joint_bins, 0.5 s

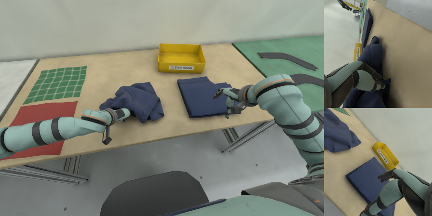R joints 6 56 11 144 89 -117 78, 361 -317 139, 0 0 -100, 100 0 0, 81, tips 13 -10 103, 18 89 104, 3 90 105. L joints 58 53 -73 121 40 -63 36, 461 94 24, 46 20 -87, -40 92 0, 0, tips 13 -33 106, 18 -44 106, 2 -41 106. Torso joints 265. Base. Head -12 49. Camera 121 -16 533, 57 -13 -81, -20 -98 2

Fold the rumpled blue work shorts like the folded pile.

128 128 128 128 128 128 128 255 128 128 128 128 128 128 128 128 128 129 129 129 129 130 127 128 0 129 125 126 128 130 126 128 129 128 128 128 128 128 128 128
